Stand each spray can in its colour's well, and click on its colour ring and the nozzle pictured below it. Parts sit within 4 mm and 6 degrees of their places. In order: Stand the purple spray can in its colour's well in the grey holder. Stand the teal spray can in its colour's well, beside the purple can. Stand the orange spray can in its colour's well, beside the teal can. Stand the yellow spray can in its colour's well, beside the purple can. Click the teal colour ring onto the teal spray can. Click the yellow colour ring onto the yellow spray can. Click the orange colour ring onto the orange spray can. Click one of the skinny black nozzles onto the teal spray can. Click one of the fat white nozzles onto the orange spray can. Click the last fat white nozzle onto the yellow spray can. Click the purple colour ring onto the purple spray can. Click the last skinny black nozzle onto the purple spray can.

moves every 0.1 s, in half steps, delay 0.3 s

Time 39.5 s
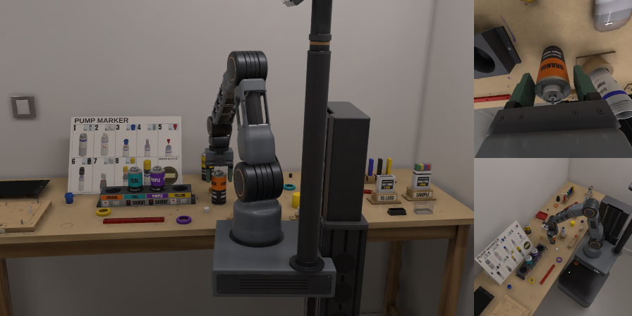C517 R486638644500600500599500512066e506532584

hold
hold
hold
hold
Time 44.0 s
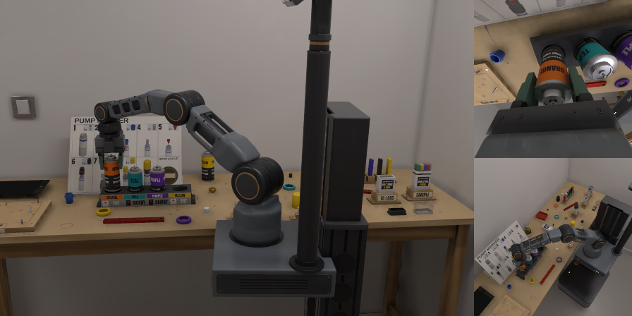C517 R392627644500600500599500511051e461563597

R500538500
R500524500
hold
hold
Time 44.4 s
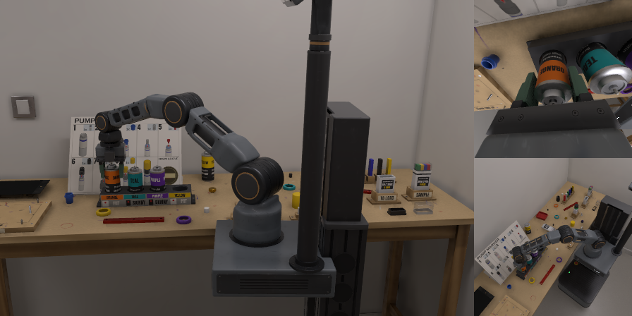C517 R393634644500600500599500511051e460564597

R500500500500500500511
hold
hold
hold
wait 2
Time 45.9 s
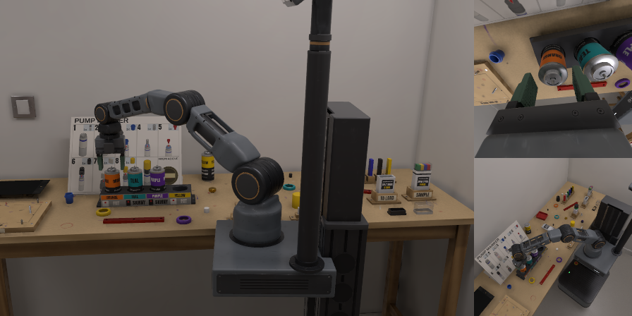C517 R392620644499600500599501511062e462561596

R530394511498500499504
R554410519
R573426527
R590454531
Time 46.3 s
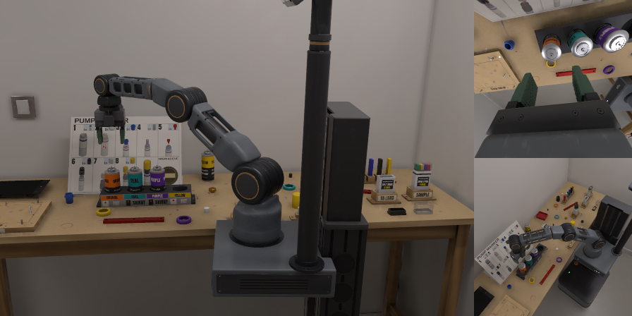C517 R395600645499600500599501511062e463560596

R601476536
R606494540
R603502543
R600506548
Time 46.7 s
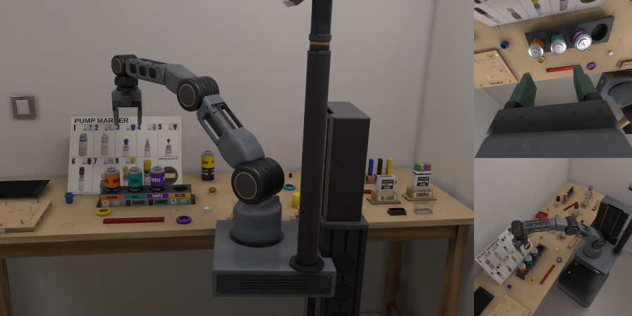C517 R414586652500600499599500511066e475548595

R596508556501500498500
R593508563
R588510569
R582510577
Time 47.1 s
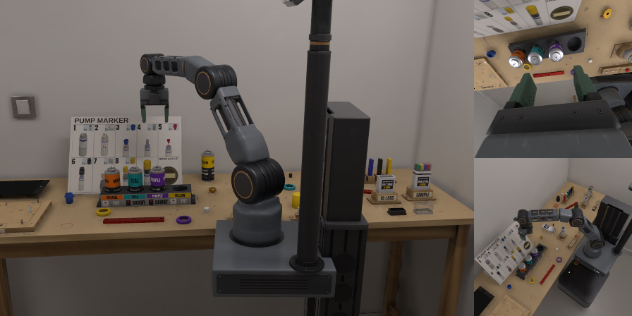C517 R432587660500600499599500511066e485543595

R575508582
R570508589
R563510591
R559518593
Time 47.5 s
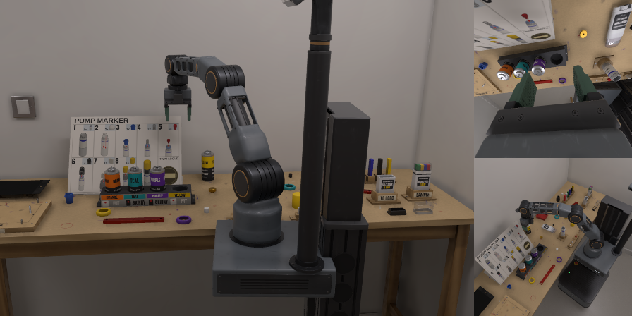C517 R451589675500600499599500511066e491543600

R556530590
R551552581
R542570566
R528584545
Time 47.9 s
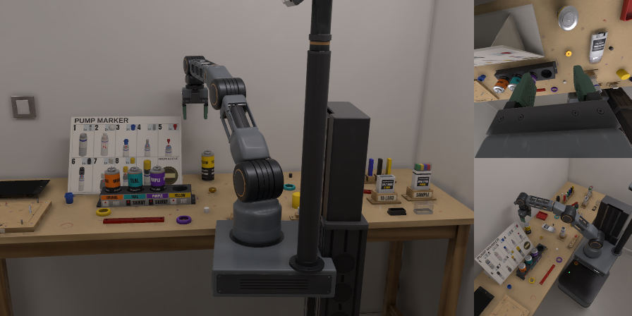C517 R466593697500600499599500511066e493559619

R516586528
R507572511
R503556502
R500530500
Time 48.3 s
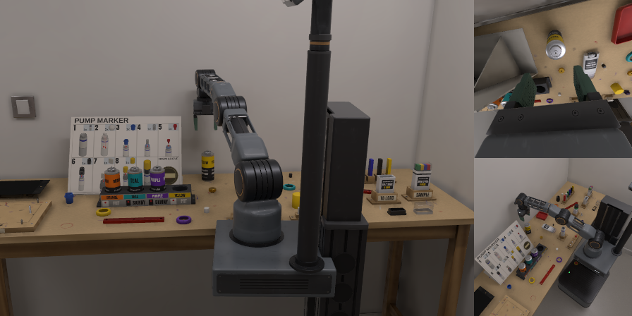C517 R472609707500600499599500511066e495571627

hold
hold
hold
R500500500
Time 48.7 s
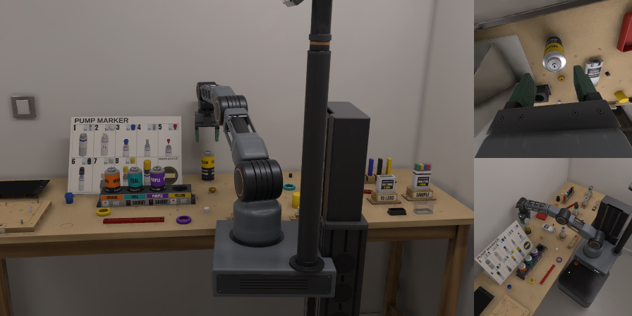C517 R473617708500600500599500511066e495570626

R500504500
R501520498
R504538495502500501500
R505552497
R504560498
R500562500
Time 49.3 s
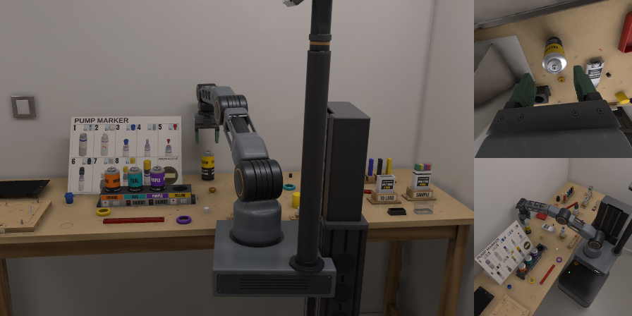C517 R473620708500600500599500511066e495569626

R500558500
R500548500
R500538500
R498522499
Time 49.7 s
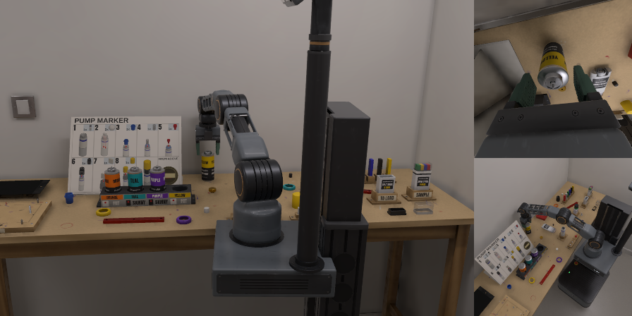C517 R473632707500600500599500511066e496569626

hold
hold
R500498500500500500479
hold
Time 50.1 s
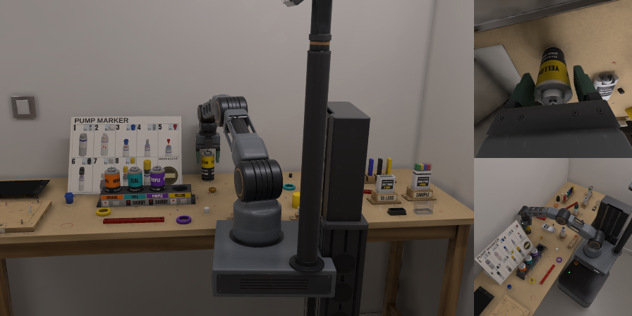C517 R473639707500600500599500511066e495571627

hold
hold
hold
hold
hold
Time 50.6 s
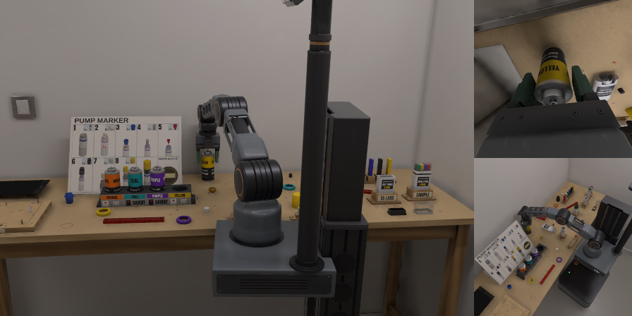C517 R473639707500600500599500511056e495571627

hold
R501472498500500500490
R501444496
R505420478
R508416455
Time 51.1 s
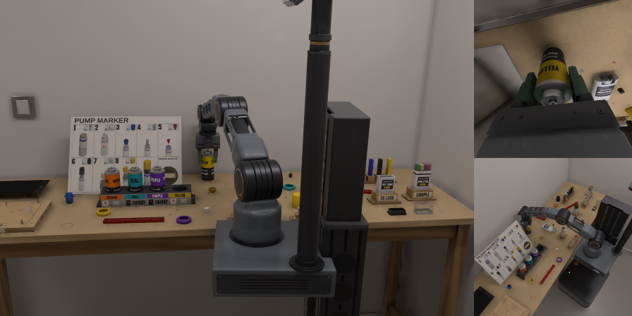C517 R473637707500600500599500511051e495570627

R510434426
R512462405
R509486392
R500494390
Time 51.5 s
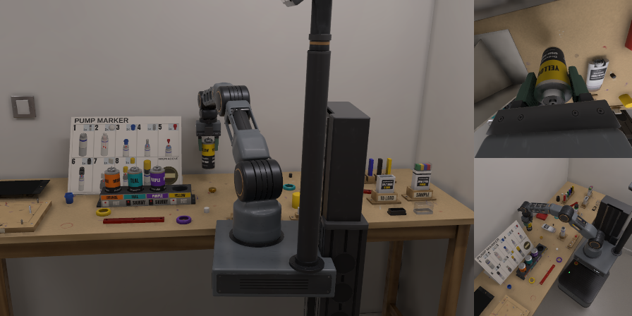C517 R475622698500600501599500511051e498556618

R481500391
R461500398
R441500407
R428500417
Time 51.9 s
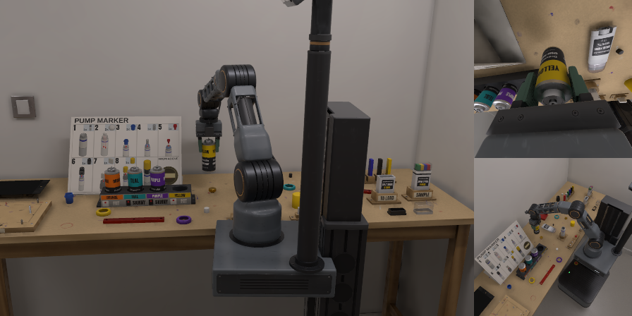C517 R475620679500600501599500512051e500543604

R425500431
R426500442
R439498454
R454500464
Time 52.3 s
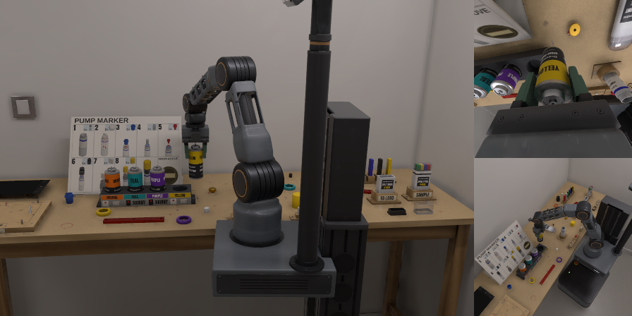C517 R463620660500600501599500512051e499536592

R476500481
hold
hold
hold
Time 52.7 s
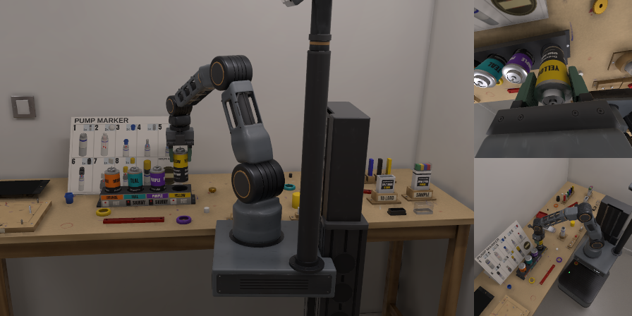C517 R451620651500600501599500512051e496535587

R501514498
R500532497
R500536497
R498530499
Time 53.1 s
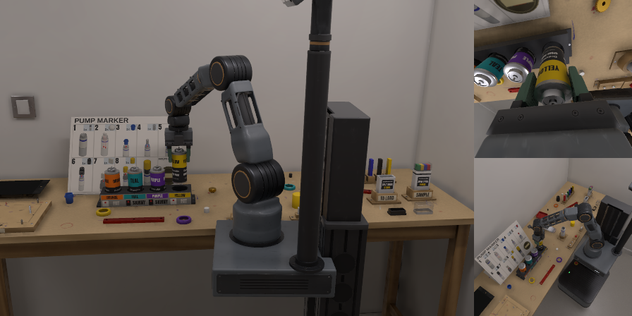C517 R451621651500600500599500511051e495535587

R500532500
R500538500
R500538500
R501536498
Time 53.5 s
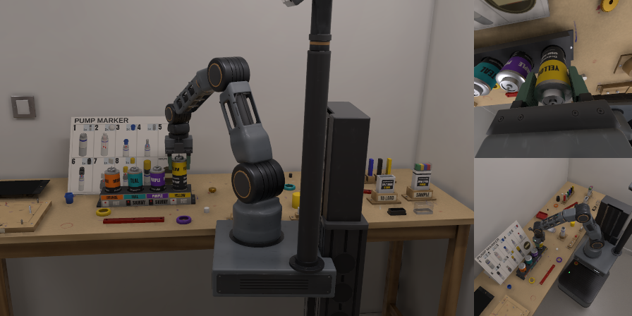C517 R451628650500600500599500512051e494536589

R500524500
R500508500
hold
hold
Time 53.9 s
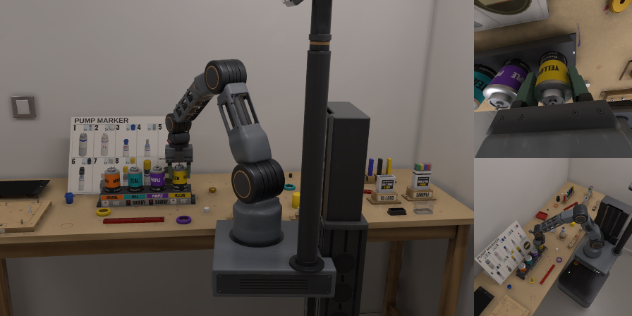C517 R451636650500600500599500512051e492539592

R500500500500502500511
hold
hold
hold
hold
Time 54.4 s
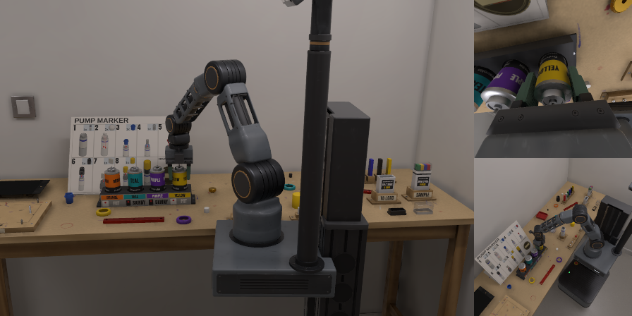C517 R451637650500600500599500511051e491539593

hold
hold
hold
hold
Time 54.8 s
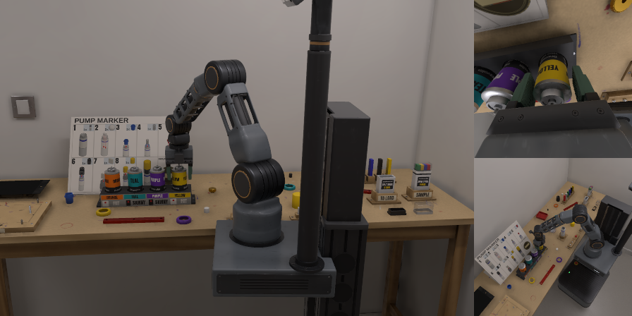C517 R451637650500600500599500511062e491539593

R500472500
R502442501
R515416504
R531412509498500499497
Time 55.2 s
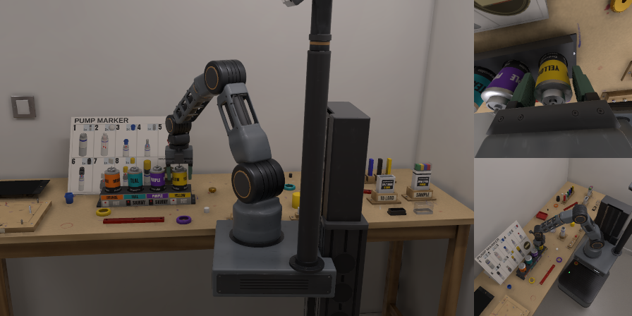C517 R451636650500600500599500511062e491539593

R558432520
R583462530
R600494535500500500500
R602518535
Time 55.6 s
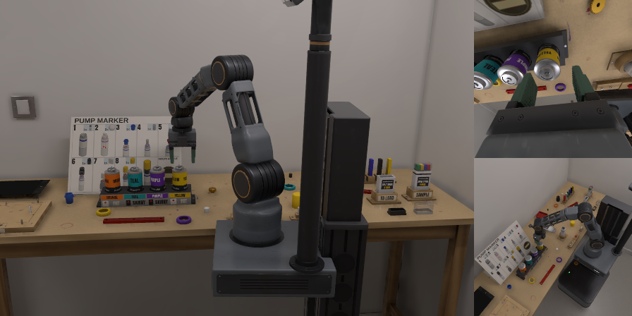C517 R455619652500600500599500511061e496535587

R602530535
R601532534
R601532534
R602532535
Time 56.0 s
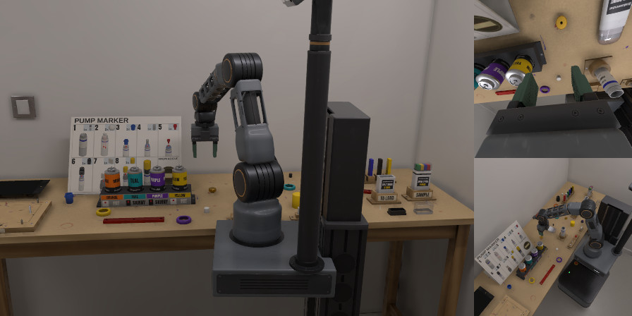C517 R478620659500600500599500511059e505533588

R602532535
R600532535
R602532535
R601532536
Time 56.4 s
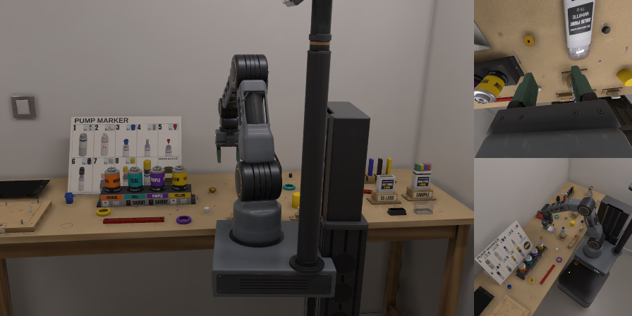C517 R500626667500600500599500511059e510535593

R602532535
R601530534
R600530535
R600530535
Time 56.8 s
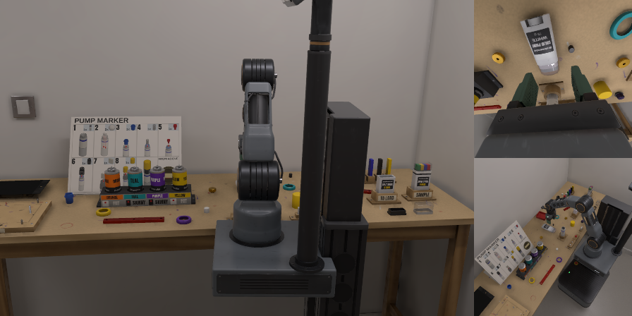C517 R518632673500600500599500511059e515538599

R594530533
R586528530
R568522523
R548514517
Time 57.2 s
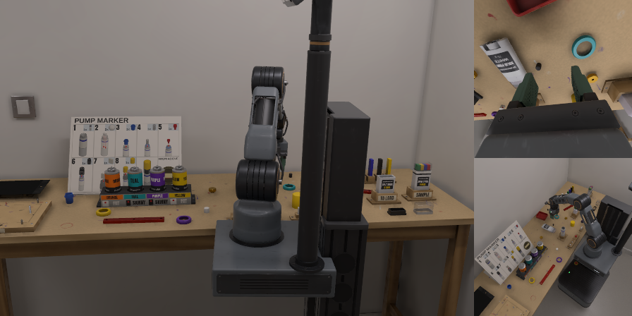C517 R540639680500600500599500511059e524545608

R525508510
R509504505
hold
hold
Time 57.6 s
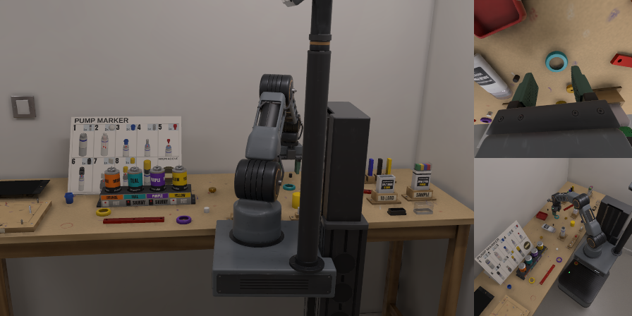C517 R553643684500600500599500511059e531552614

hold
hold
R501518496
R503538492
R503552492
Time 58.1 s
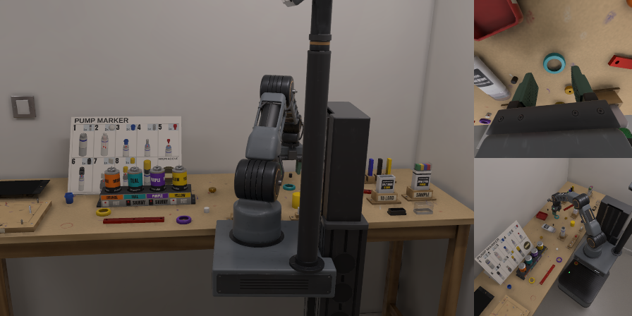C517 R553643685500600500599500511059e531552614

R501552496
R500546497
R501538498
R502520501
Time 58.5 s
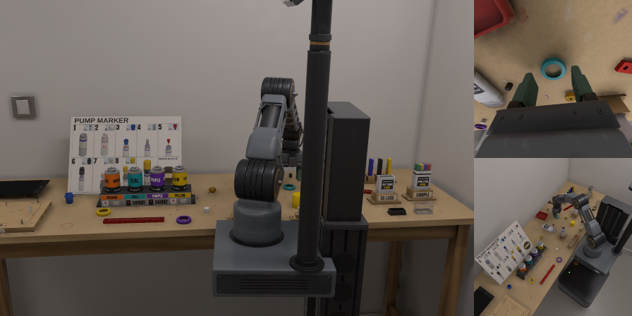C517 R554651684500600500599500511059e532554616

R500506500
hold
R500500500500500500481
R500500500
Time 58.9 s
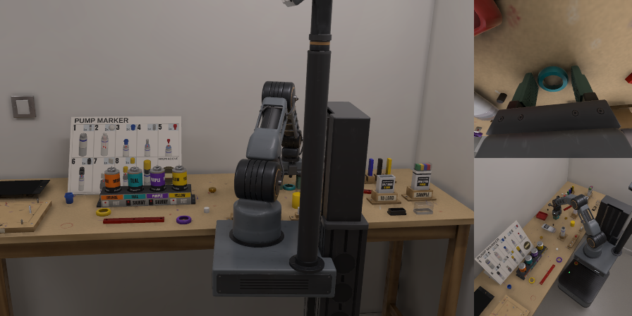C517 R554657683500600500599500511059e533557618

hold
hold
hold
hold
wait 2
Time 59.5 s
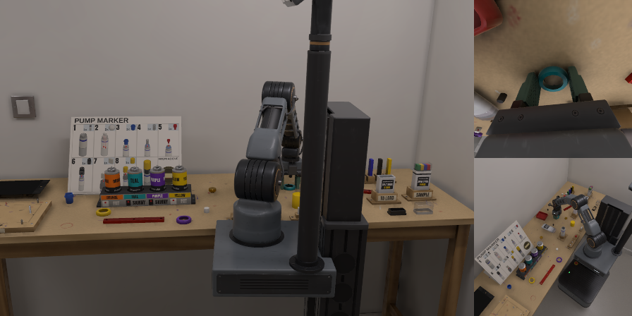C517 R554657683500600500599500511049e533557618

R500472500
R496442499
R481418495
R462414490
R437424483
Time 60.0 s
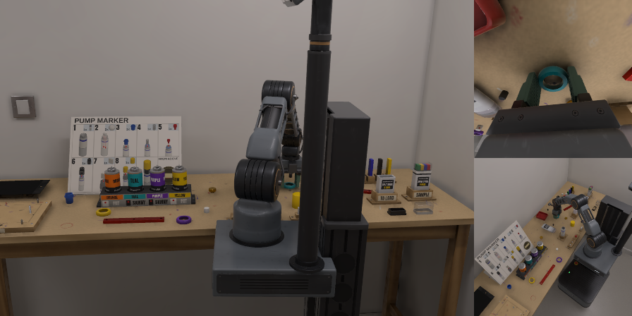C517 R554654684500600500599500511048e533556618

R416440477
R401456473
R397466472
R395472471
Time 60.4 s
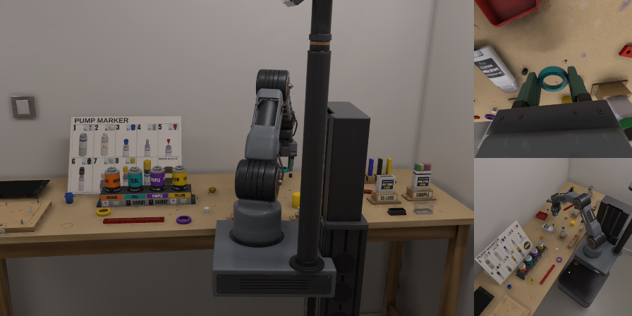C517 R544637681500600500599500511048e528547610

R395474471
R394474473
R394472473
R394472473
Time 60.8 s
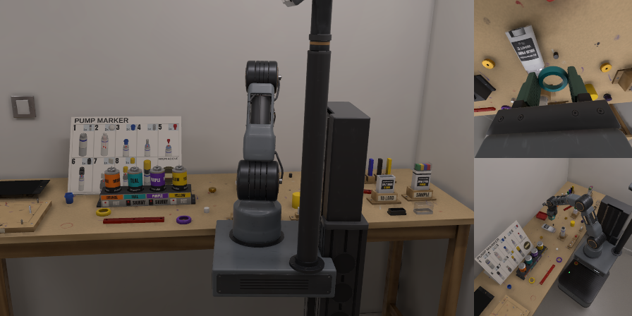C517 R523630675501600500599499511048e518540602

R395472471
R395474471
R394472473
R396472474
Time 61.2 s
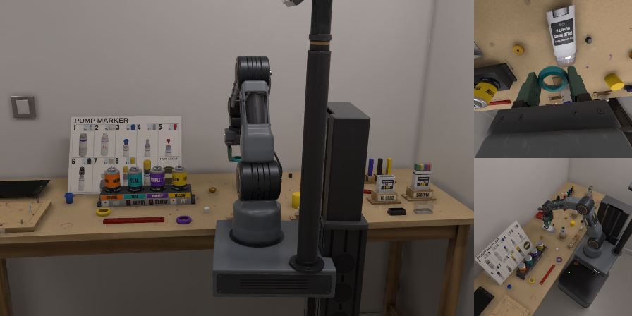C517 R500624669501600500599499511048e511536595

R394472473
R394472473
R396472474
R396472474
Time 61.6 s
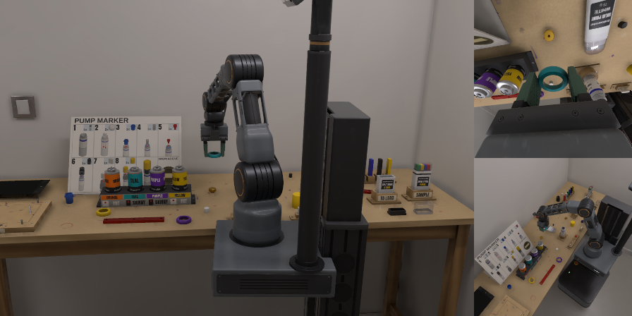C517 R478619663501600500599499511048e505535591

R397474472
R397474472
R397474472
R397472472
